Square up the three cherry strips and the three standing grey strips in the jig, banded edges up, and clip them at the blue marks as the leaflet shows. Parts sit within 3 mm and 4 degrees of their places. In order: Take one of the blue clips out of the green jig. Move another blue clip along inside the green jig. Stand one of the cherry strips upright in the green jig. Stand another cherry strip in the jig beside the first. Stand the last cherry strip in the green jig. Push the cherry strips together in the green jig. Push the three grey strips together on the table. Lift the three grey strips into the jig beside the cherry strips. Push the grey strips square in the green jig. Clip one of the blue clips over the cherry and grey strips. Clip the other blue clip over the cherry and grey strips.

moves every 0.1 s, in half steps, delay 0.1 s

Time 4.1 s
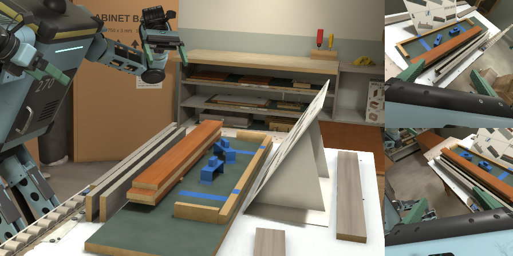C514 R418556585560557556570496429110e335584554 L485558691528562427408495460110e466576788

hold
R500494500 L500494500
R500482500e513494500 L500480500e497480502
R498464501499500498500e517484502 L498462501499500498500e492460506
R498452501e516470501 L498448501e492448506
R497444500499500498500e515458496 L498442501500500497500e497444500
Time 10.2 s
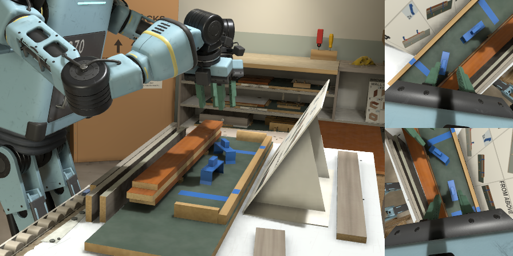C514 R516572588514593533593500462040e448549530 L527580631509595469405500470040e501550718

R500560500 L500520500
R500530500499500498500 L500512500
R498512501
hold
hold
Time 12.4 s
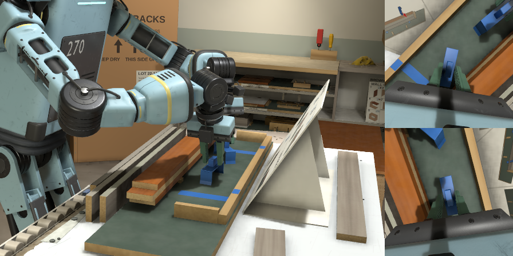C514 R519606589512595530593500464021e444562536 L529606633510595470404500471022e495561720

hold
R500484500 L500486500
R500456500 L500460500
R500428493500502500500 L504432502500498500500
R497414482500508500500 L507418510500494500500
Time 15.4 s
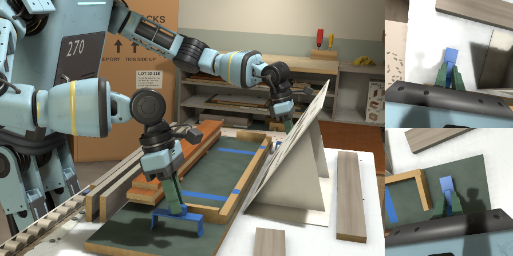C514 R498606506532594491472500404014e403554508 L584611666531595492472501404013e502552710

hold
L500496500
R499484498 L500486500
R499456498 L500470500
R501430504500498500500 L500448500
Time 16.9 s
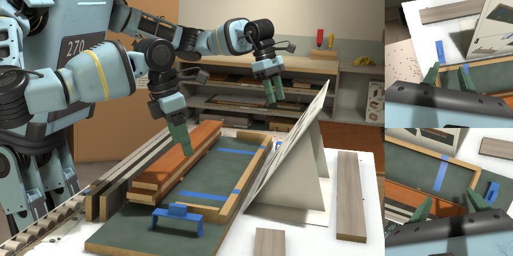C514 R499584547531595510531500405085e413552510 L567578663530594484435508425045e501545727

R502500609500454500500 L428478487506552498500
R502500609500454500500 L428478487506552498500
R502500609502454499500 L429476489508550497500
R500500610501454502500 L427476490508550497500
R501500607501454502500 L426476488506552498500
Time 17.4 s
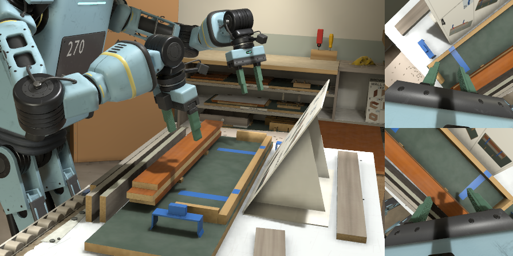C514 R500584580523595523572500430085e430558521 L546571660523595477406515469045e498542737

R501500607500454500500 L429476489506552498500
R501500607500454500500 L429476489506550498500
R501504604502456499500 L430476490506548498500
R501516597502460499500 L436478491506544498500
R499528571500470500500e527516550 L448482491505536496500
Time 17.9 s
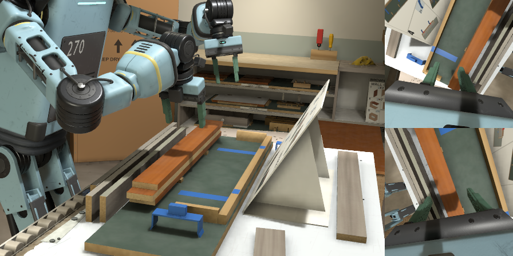C514 R500585605513594530593500462085e443559533 L528565658515595474402518510045e497540740

R498536534 L462488493503528498500
R500532507501496502500 L478492497503516500500
R502518499 L490496497501506502500
R500504500
hold
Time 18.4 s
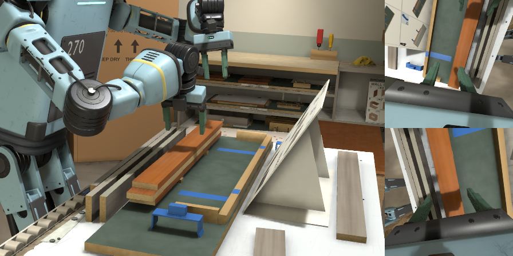C514 R500592612509595531596500472085e446563540 L521562656512596474406519528045e498539740

hold
hold
R503522500499502498495
R504546502
R502552503
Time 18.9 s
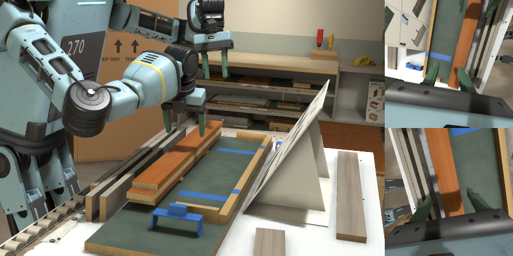C514 R500595613510595531596500471080e446563540 L521562656511596474406519528045e498539740

R502546503
R501536502
R498528501
R500514500
R500506500
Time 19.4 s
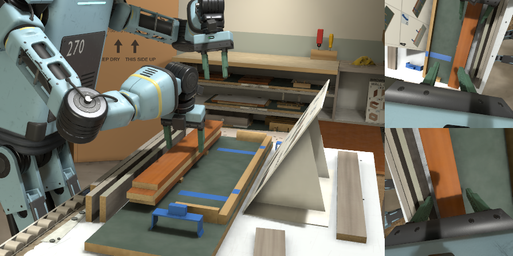C514 R500606613510595531596500471080e443567541 L521562656511596474406519528045e498539740

hold
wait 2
R500500500502500499460
R500500500502500499460
R499500498500500500460
R500498500500500500460
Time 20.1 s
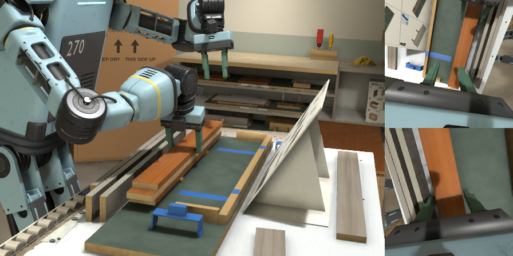C514 R501606613510594531596499471061e442568541 L521562656511596474406519528045e498539740

R500498500500500500490
R500498500500500500490
R500488500500500500490 L500502497501498504500
R500470500 L503504490501496514500
R502450499500498497500 L505506484498492524500
R505438496500496493500 L508506477498490531500
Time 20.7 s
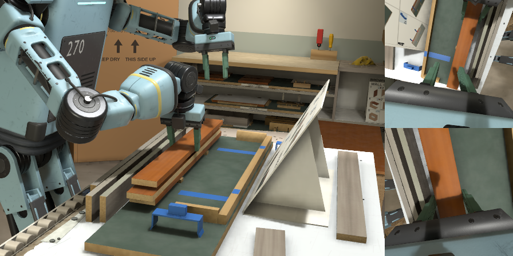C514 R500603613510595531596499471059e443567540 L521563656507596475405514526045e498539738

R508444494499494488500 L508506474501488534500
R512466493500492480500 L507506472499488536500
R516484491498490474500 L507508472499488536500
R516488491498488474500 L506506475499486536500e516490468
R516486491498488474500 L508504474499486536500e514488469
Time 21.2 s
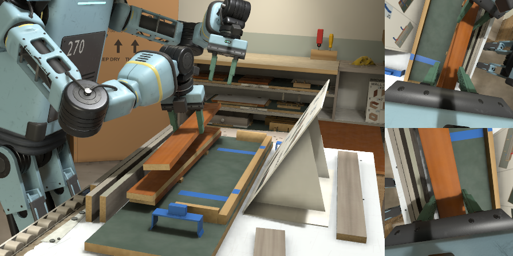C514 R503592611522593531596485478059e444562537 L523565649479594473403483516045e502541727

R514488492498490474500 L510504473500488533500
R514488492498490474500 L507504472500488533500e510498460
R514488492498488474500 L508504474499488536500e511488464
R516488491498488474500 L510502473499488536500
R514488492498490474500 L510504473499488536500
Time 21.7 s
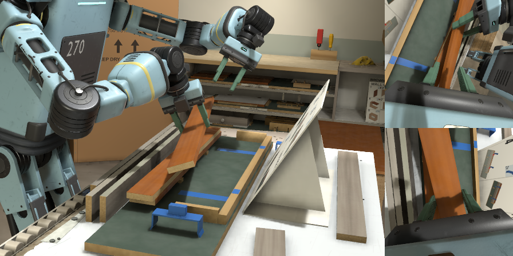C514 R507589609540586532591461489059e440562532 L525566641453583469412452504045e506538718

R514486492498490474500 L505508464500488533500
R514486492498488474500 L499518448498488531500
R514488492498490474500 L489528433500490523500
R512488493498492477500 L479540423501496512500
R508488494498492481500 L475540426
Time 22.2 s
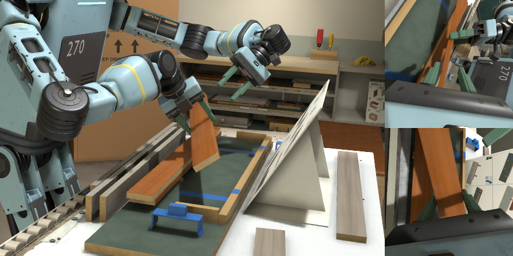C514 R512587607556575535580440500059e435562528 L526569629435566463430428496045e506541703

R506492495499494486500 L478534444
R503494498501498492500 L489520468500498500500
L496508488
hold
R500498500 L500500500499500498500
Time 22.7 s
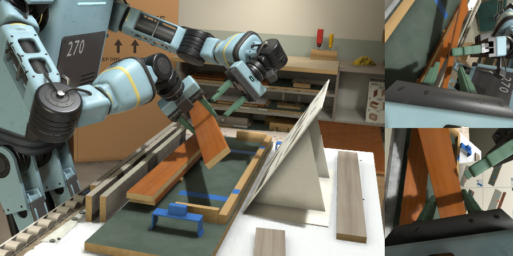C514 R513585606563569537573432504059e432563526 L522577617433565463432427495045e505543693

hold
hold
hold
L484512492
L468524484500500500487
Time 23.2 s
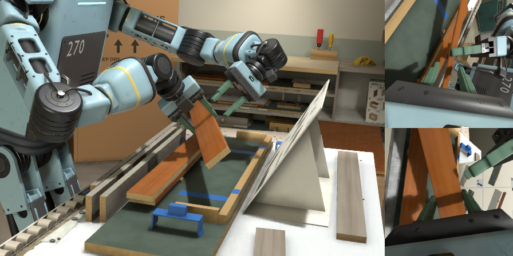C514 R513585606563569536573432504059e432562526 L520577616434565462431428496045e504544693

L464528482
L471522484
L483514490
hold
hold
